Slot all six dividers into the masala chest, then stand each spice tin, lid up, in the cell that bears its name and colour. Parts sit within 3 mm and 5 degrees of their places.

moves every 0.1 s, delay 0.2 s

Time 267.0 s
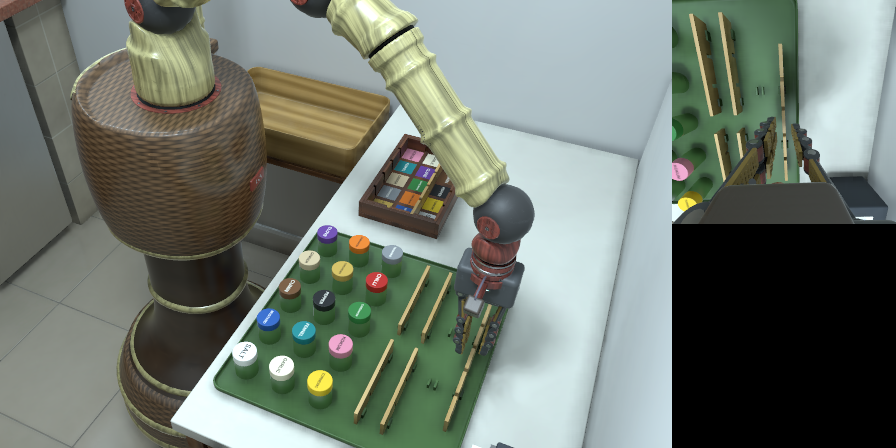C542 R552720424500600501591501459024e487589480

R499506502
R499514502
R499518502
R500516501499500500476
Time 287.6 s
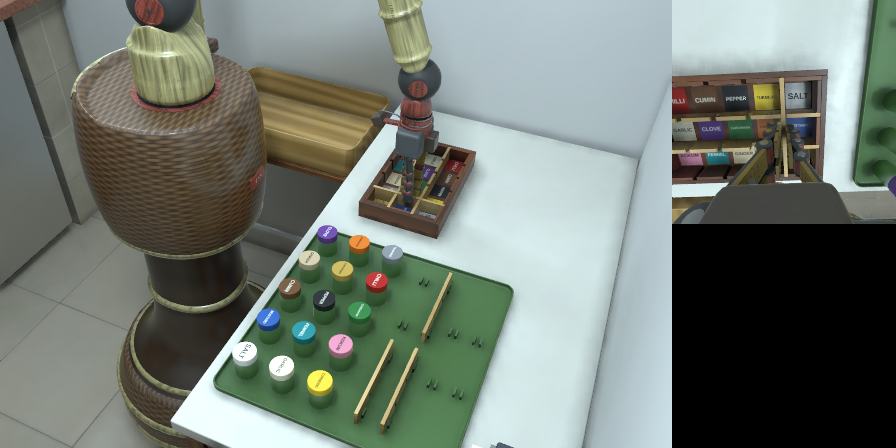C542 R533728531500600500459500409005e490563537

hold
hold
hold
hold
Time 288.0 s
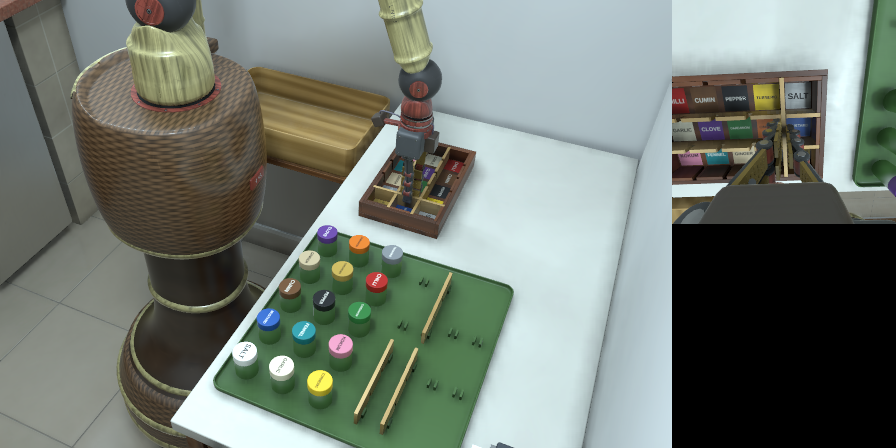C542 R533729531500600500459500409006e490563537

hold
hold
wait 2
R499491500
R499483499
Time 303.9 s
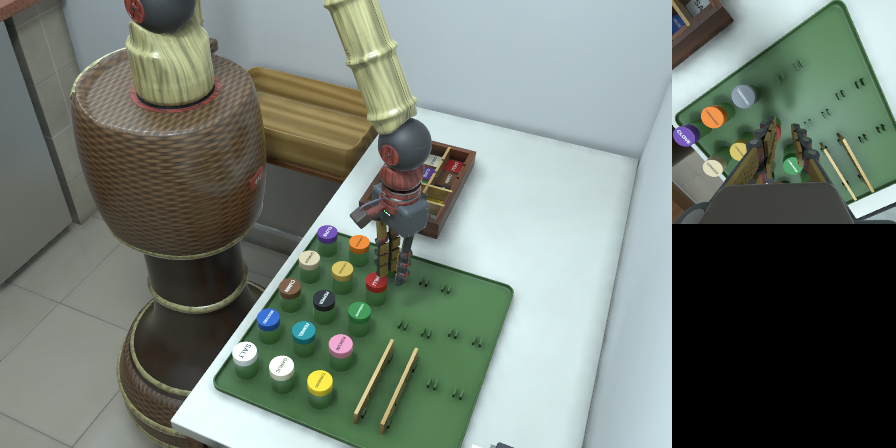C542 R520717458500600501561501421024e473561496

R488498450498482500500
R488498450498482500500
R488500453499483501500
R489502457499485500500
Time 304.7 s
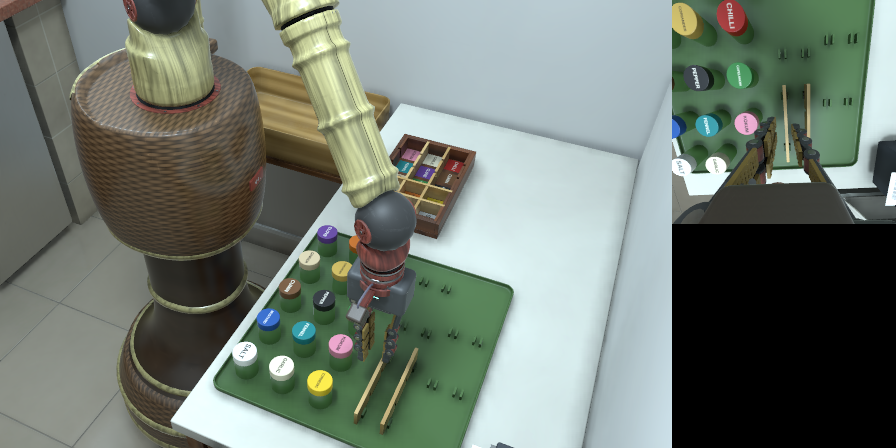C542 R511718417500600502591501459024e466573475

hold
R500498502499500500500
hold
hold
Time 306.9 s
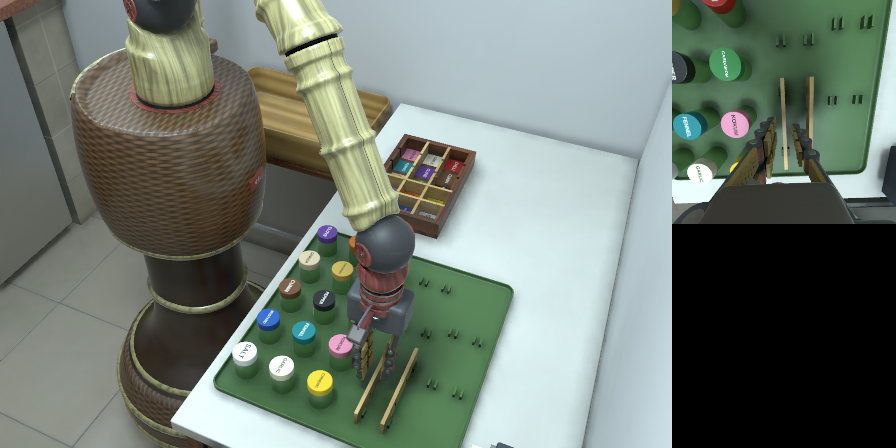C542 R511728415499600501591501460024e468580472

hold
hold
hold
hold
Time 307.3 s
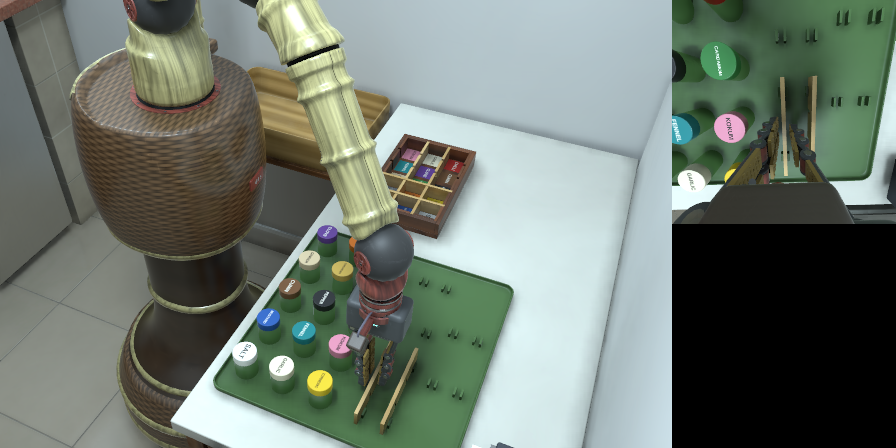C542 R511730415500600500592500460013e469582471

hold
hold
R500491501
R500482501
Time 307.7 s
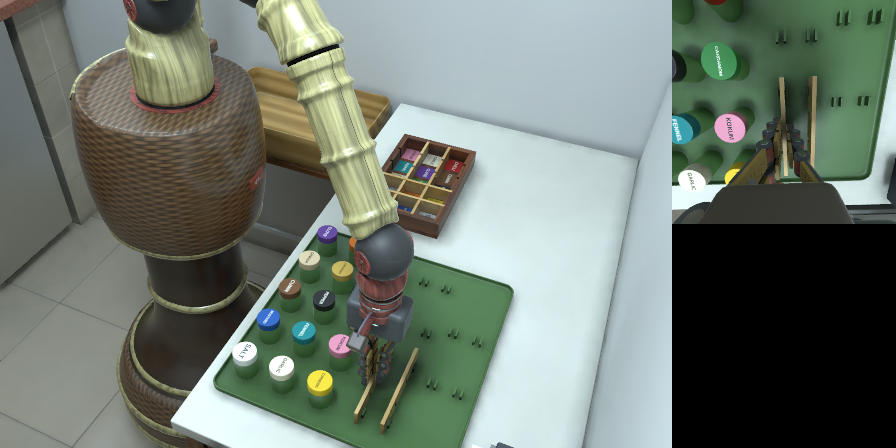C542 R511730415500600500592501460005e469582471

R500469502
R500461506500502500500
R504461519500507500500
R508469535501513500500
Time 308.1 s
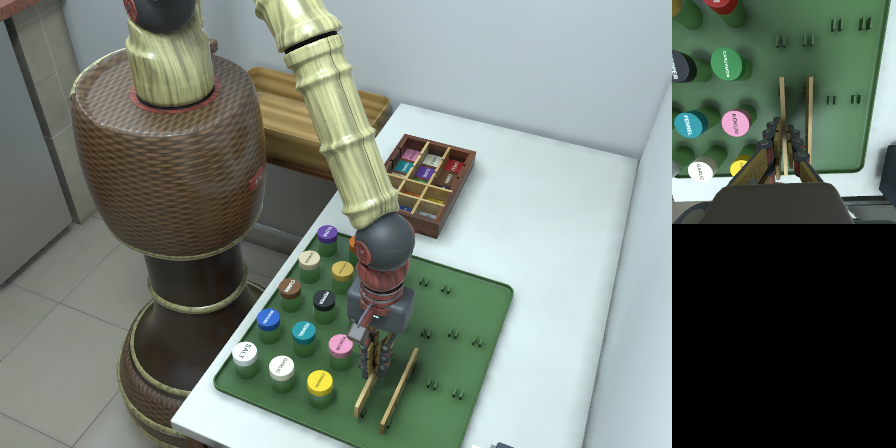C542 R511724415500600500592500460005e467577473

R511482545500516500500
R512493550501517500500
R512499552501517500500
R512499552501517500500
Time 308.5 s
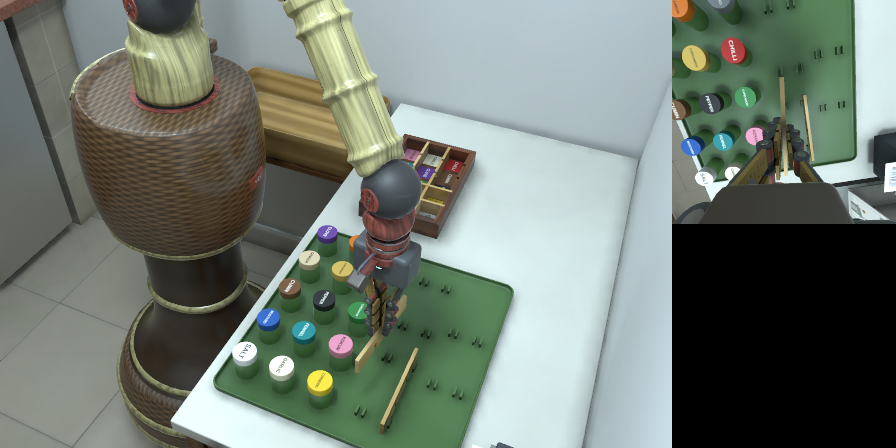C542 R514711428500600499584499445005e467565483

R512499552501517500500
R512498552501517500500
R512498552501516500500
R512499553501516500500
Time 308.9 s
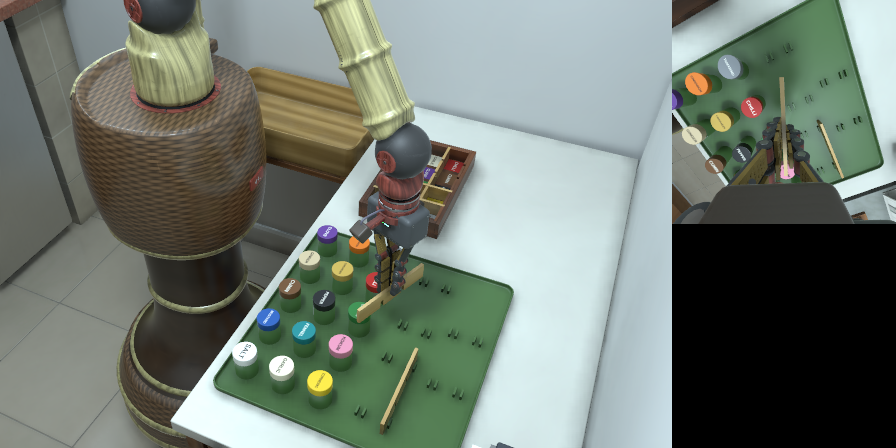C542 R519711450500600499567500425005e470559495

R513499552501517500500
R513498552501517499500
R512498552501517499500
R512498552501517500500
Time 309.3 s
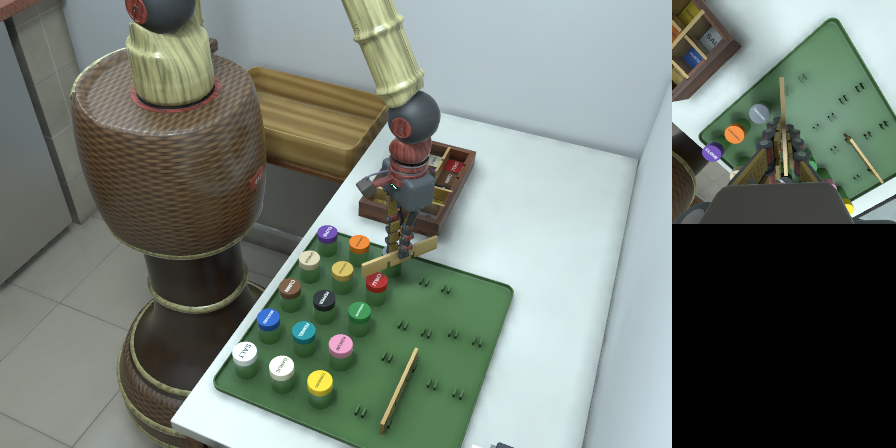C542 R525711473499600500546500411005e474556507

R512499551501516500500
R513499551501516499500
R512499551501517499500
R512498551501517500500
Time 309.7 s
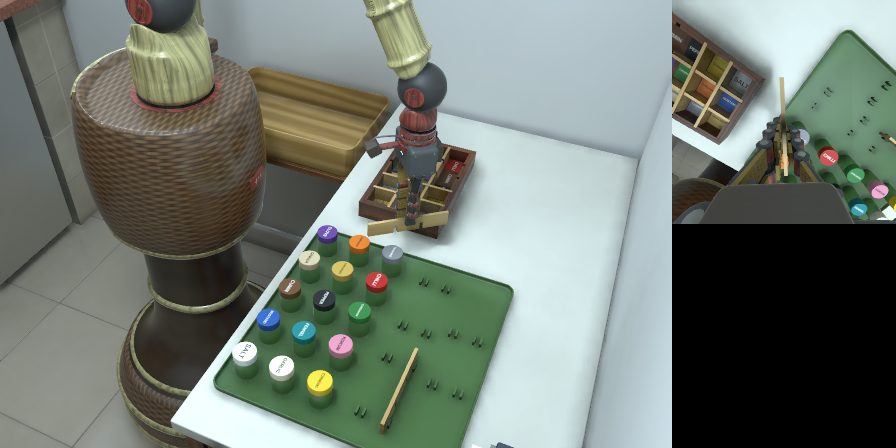C542 R530711495499600499522499402005e477554519

R512498551501517500500
R513498551501517499500
R512499551501517499500
R513498551502516499500
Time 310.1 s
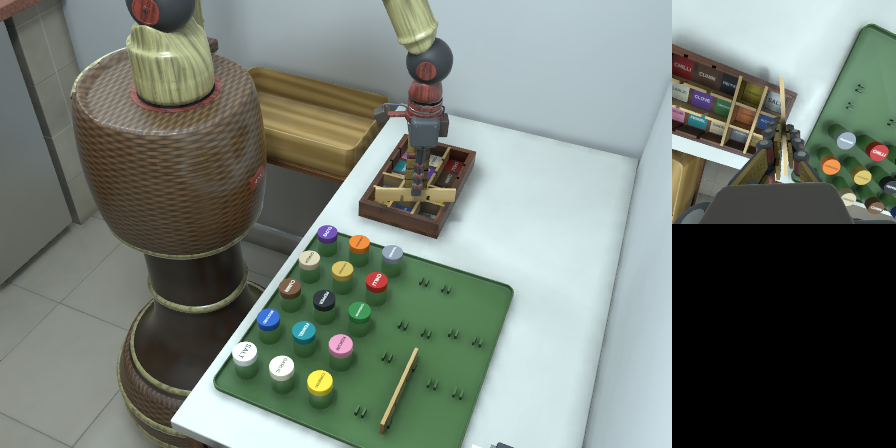C542 R535711518499600499496499400005e480553532

R513499551502516500500
R512500549501516500500
R510507542501512500500
R508513533501507499500
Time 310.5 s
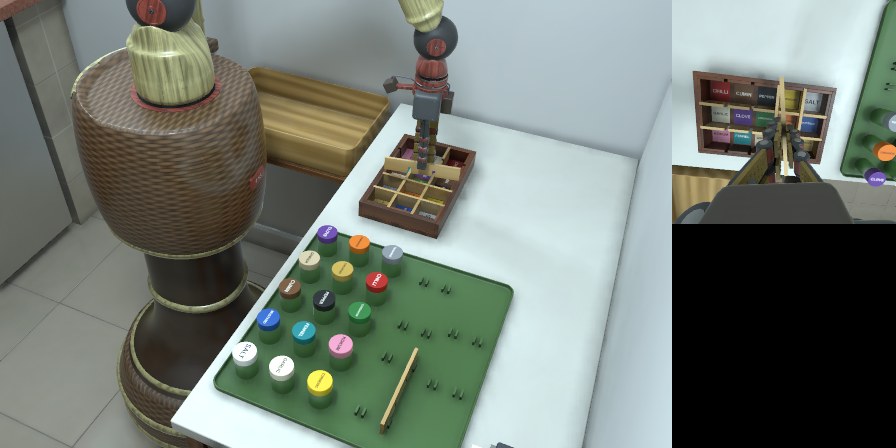C542 R540711540500600499471499404005e483553544

R504514519501503499500
R501511507501501499500
R500505500
hold
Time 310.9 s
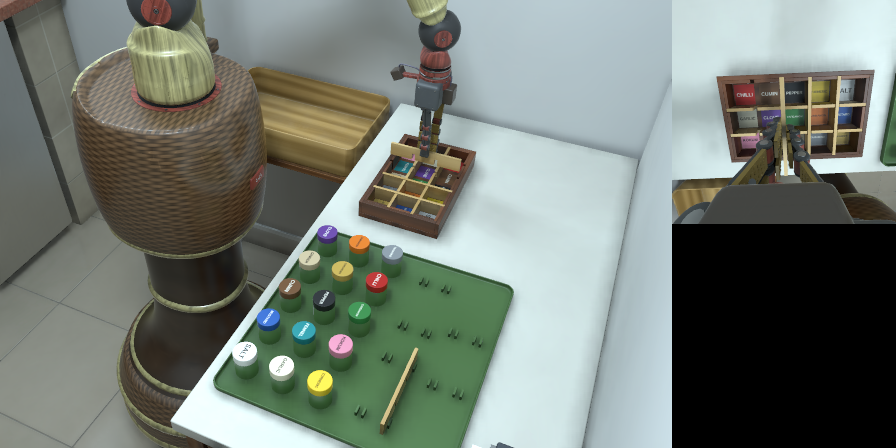C542 R544716555500600499459499409005e487558552

hold
hold
hold
hold
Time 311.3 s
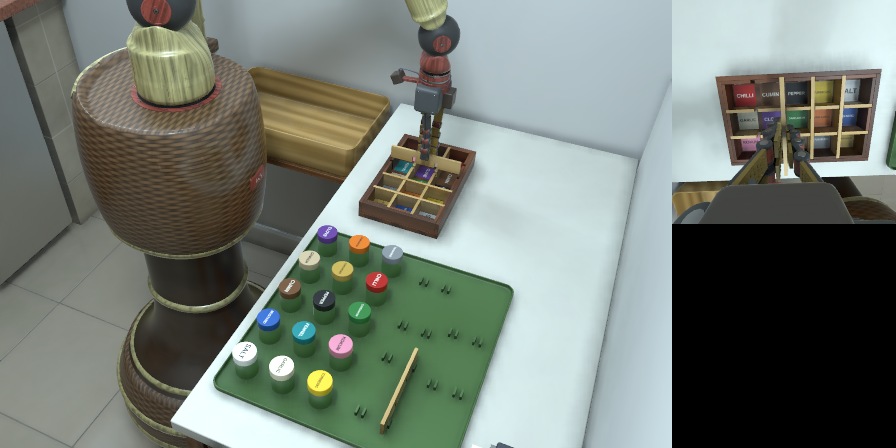C542 R544718555500600500459500409005e488559552

R499499498
hold
hold
hold
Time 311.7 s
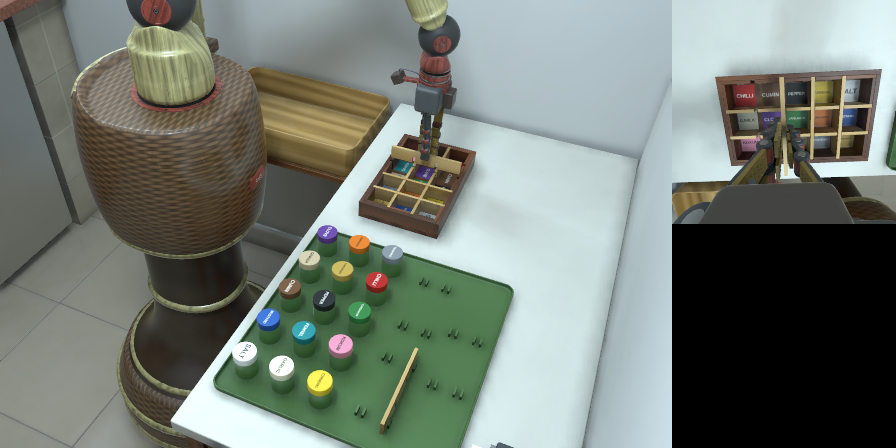C542 R544718555500600500459500409005e488559552

R498502499
R498505498
R498505498
R499503499
R499501500
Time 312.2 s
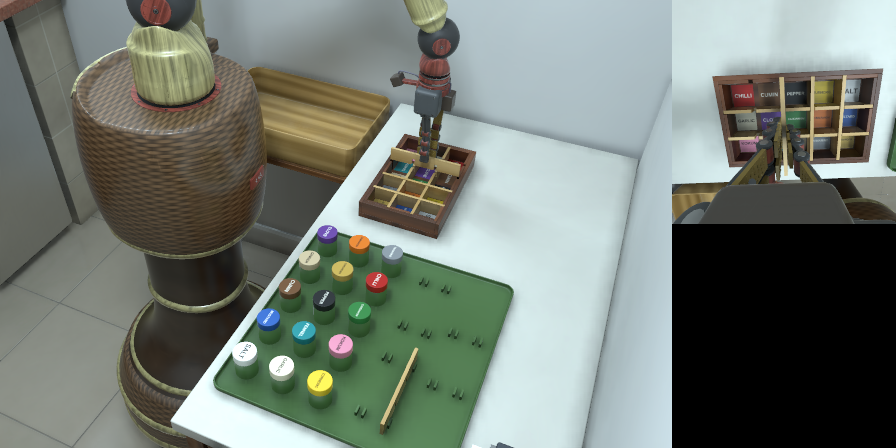C542 R544720555500600500459500409005e489560552

R499500501
R500500502
R500500502
R499502501
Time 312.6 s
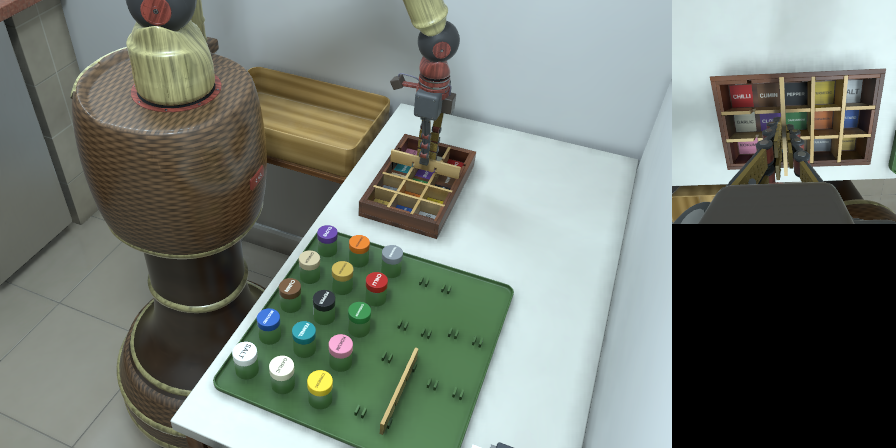C542 R544721555500600500459500409005e490561552

R498501499
hold
hold
R499498499
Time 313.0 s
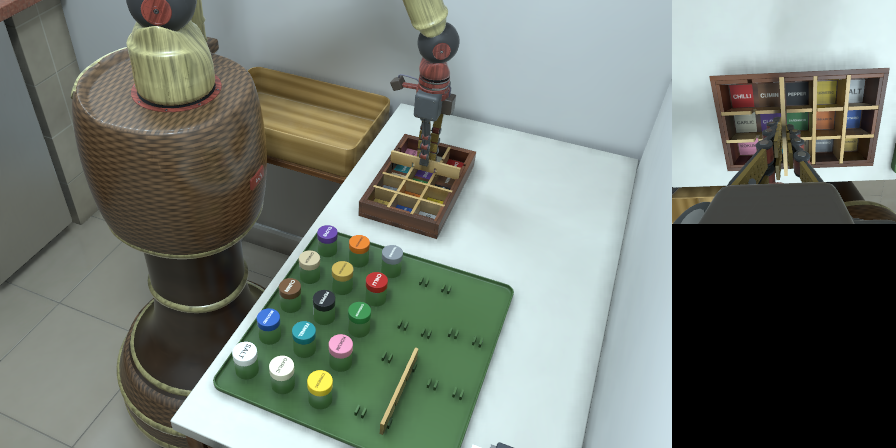C542 R544722555500600500459500409005e490562552

hold
R499499499
R499503499
R499508500
R499511500
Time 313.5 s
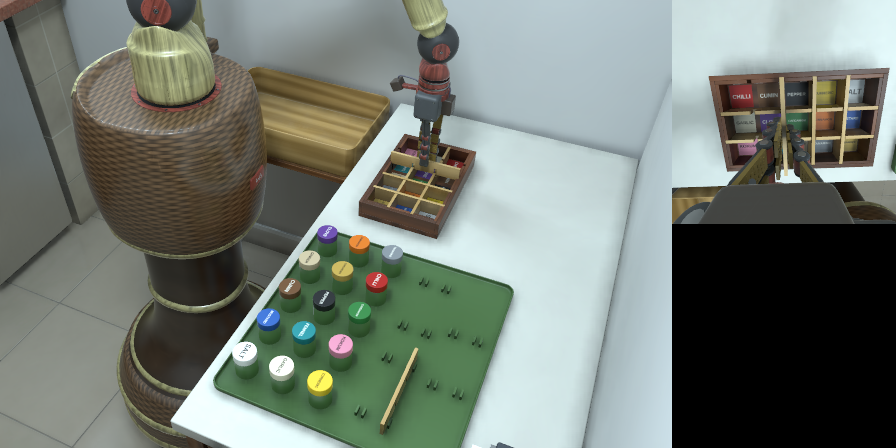C542 R544722555500600500459500409005e490562552

R499510500
R499507499
R499505499
hold
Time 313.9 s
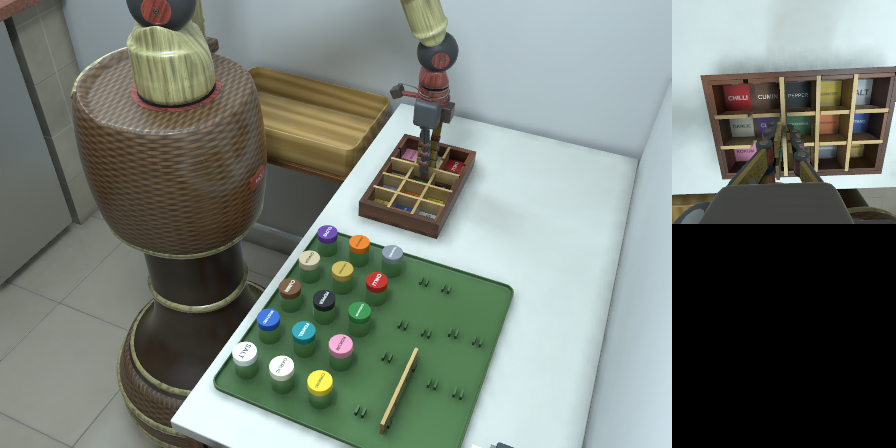C542 R544727555500600500459500409005e493565552

hold
R499499500500500500518
hold
hold
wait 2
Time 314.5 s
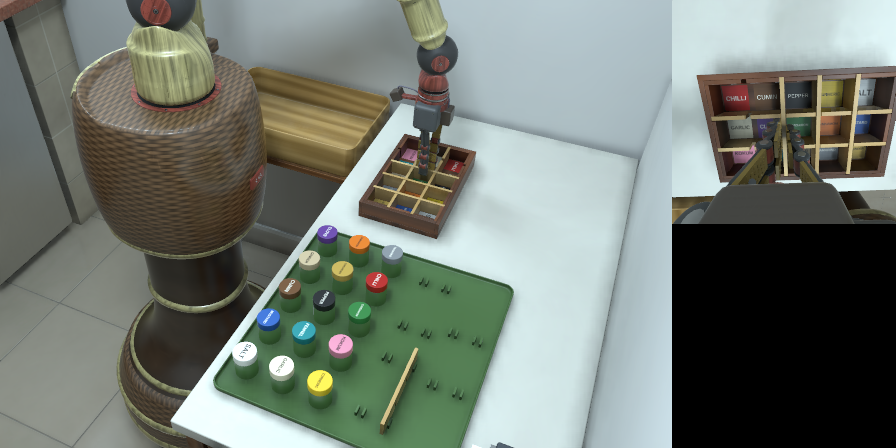C542 R544728555500600500459500409005e494566552

hold
hold
hold
hold
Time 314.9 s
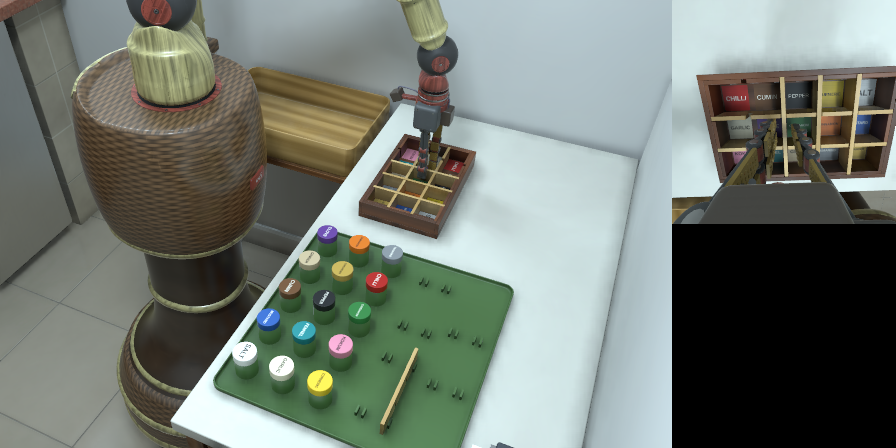C542 R544729555500600500459500409024e494567552

hold
R499491499
R499482498
R498473493500497500500
R495470484500493500500
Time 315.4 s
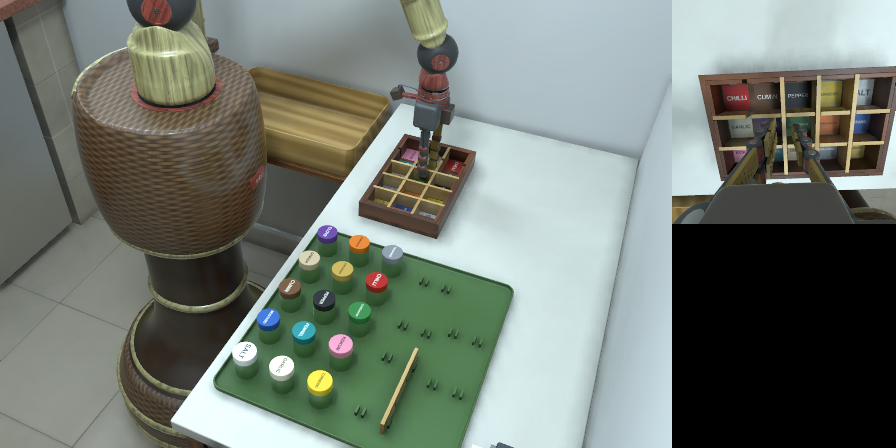C542 R544726555500600500459500409024e493566552

R494477468500489500500
R491489453500485500500
R490497446500483500500
R490499446500483500500
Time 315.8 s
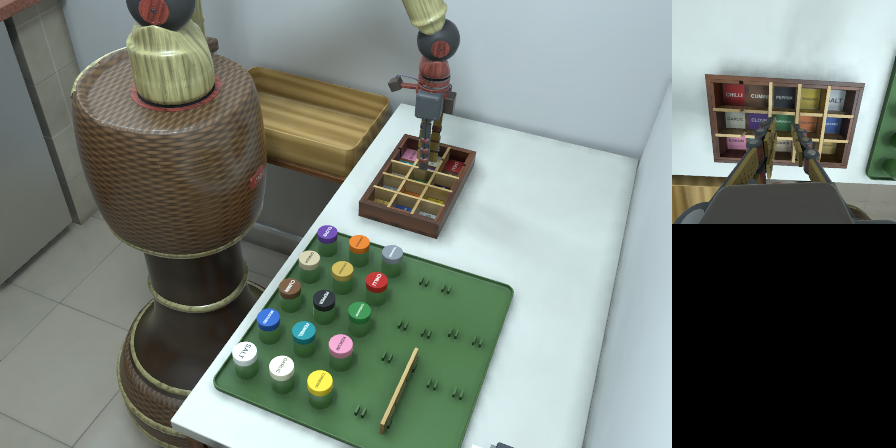C542 R542717545500600500471500404024e487558548

R489499447499484500500
R489499447499483500500
R489499447499483500500
R489499446499483501500
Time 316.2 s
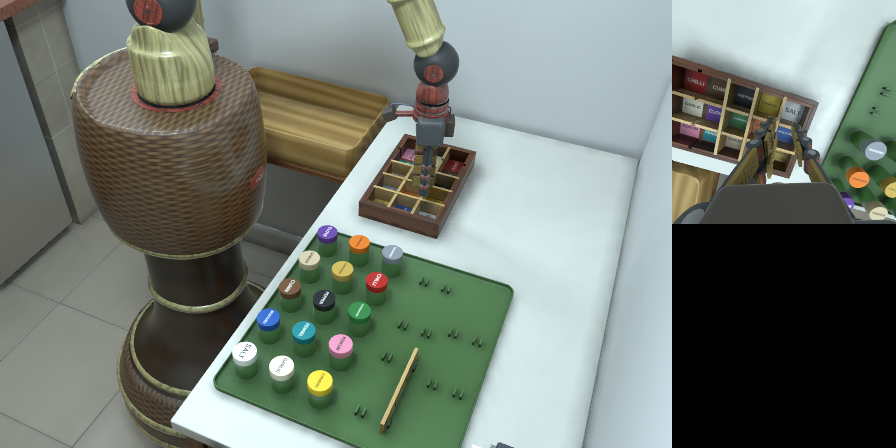C542 R539716522501600501496501400024e485557534

R490498446499483500500
R490498446499483500500
R489499447498483500500
R489499447498483500500
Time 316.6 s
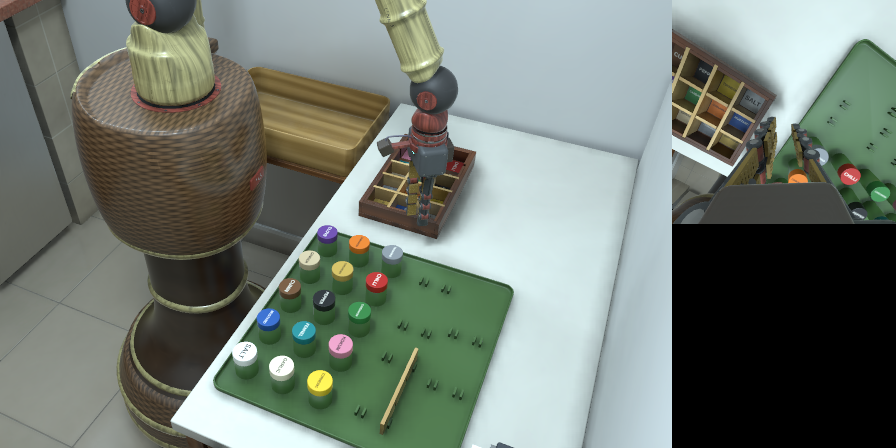C542 R535716498500600502522501402024e482558521

R490499446499484500500
R490499446499484500500
R490499447499483500500
R490498447499483500500
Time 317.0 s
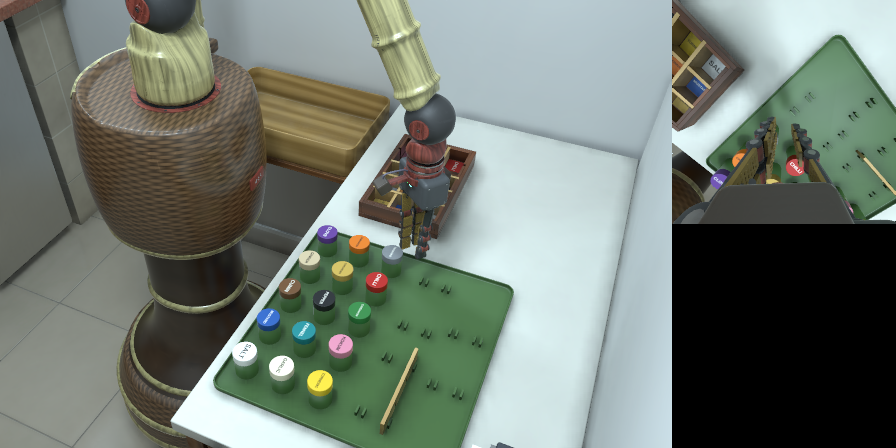C542 R531717475500600501546501411024e479561508

R490498447499483500500
R490499447498483500500
R490499448498483500500
R490499449499483500500
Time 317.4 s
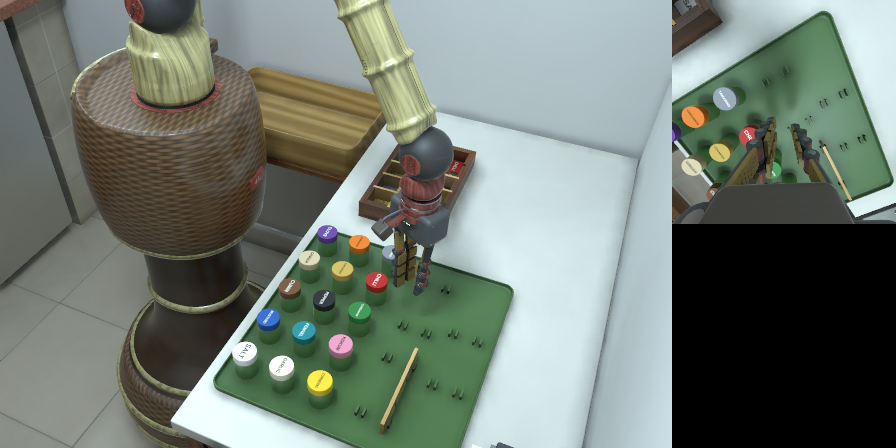C542 R528716452500600501567501426024e476565495

R491498448499483500500
R490498448499484500500
R490499450499485500500
R491502455499486500500
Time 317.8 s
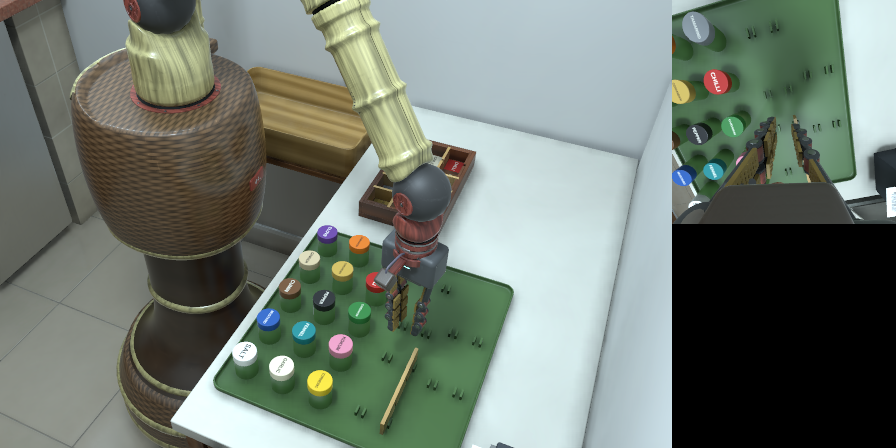C542 R524717429500600501584501445024e473571483

R494506468498492500500
R497508482
R499504494
R499500500499500500500
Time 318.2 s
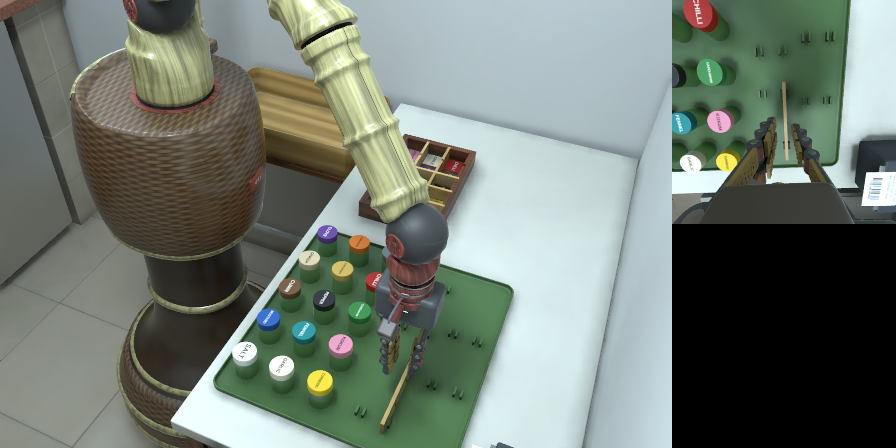C542 R521719411500600501591501459024e471580473

hold
hold
hold
hold
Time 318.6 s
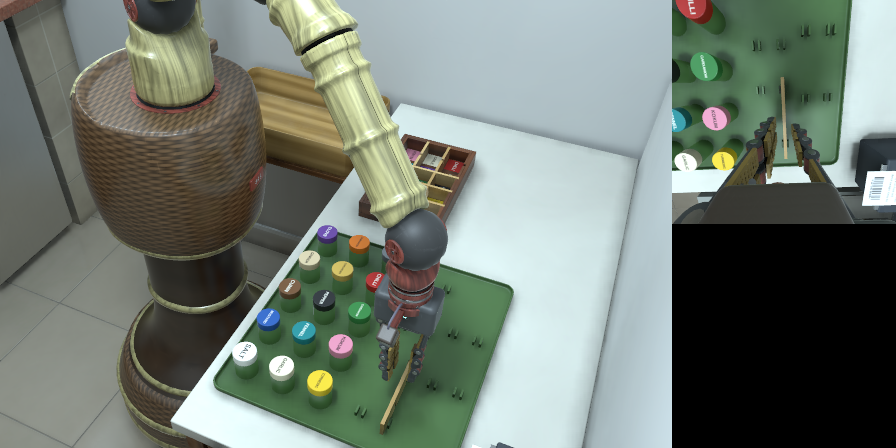C542 R521720410500600500591500459024e471581472

R500498502
R500498503
hold
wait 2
R500506502
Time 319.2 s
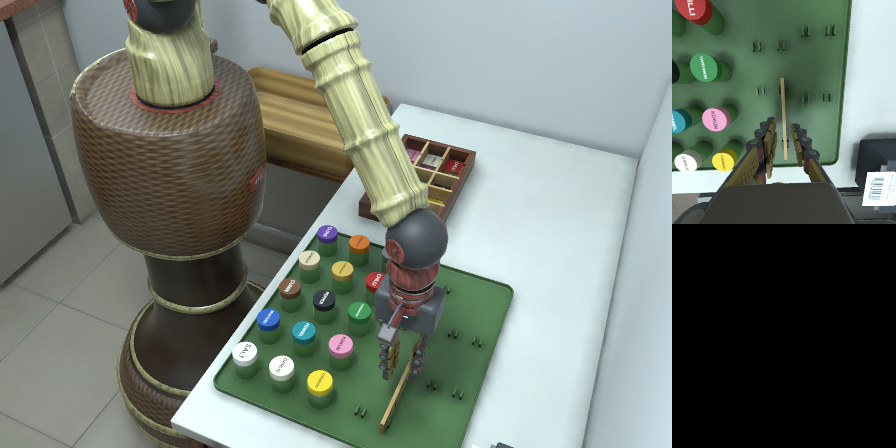C542 R521720410500600500591500459024e471581473

R500513502
R500518502
R500517501500500500476
R499514502
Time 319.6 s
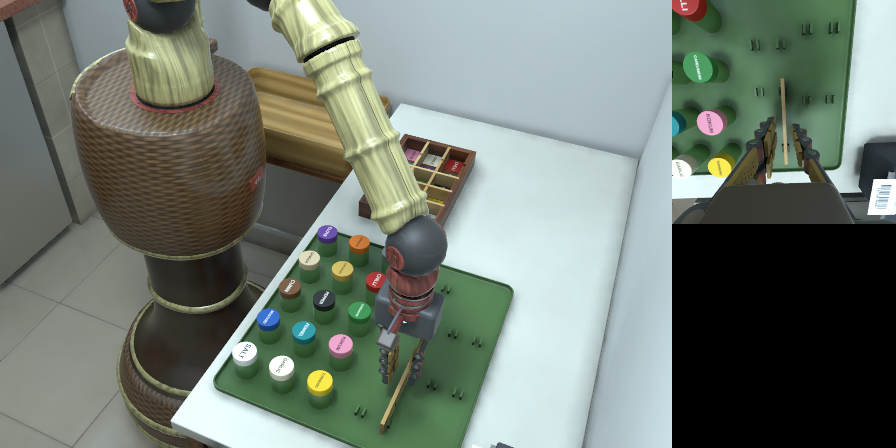C542 R522724411500600500591500459024e472584472

R500508501
R499503501
hold
hold
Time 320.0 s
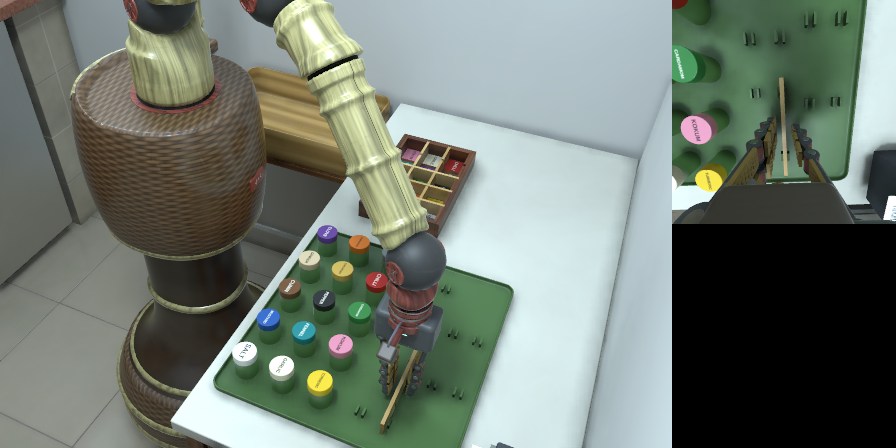C542 R522731411499600501591501459022e473588470

hold
hold
hold
hold
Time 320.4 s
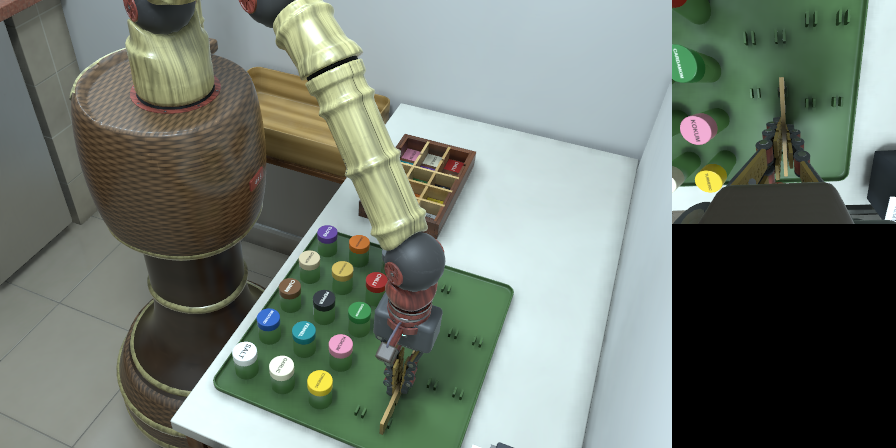C542 R521731411500600500591501459005e473589470

R500490501
R500481502
R500468503
R500461507500501500500
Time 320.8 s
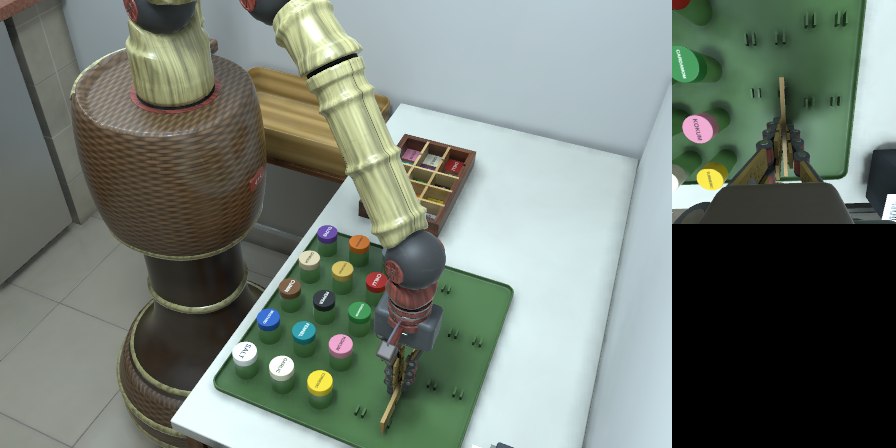C542 R522728411500600500591500459005e473588471

R503461520500506500500
R506470537500512500500
R509483548500515500500
R510494552501515500500
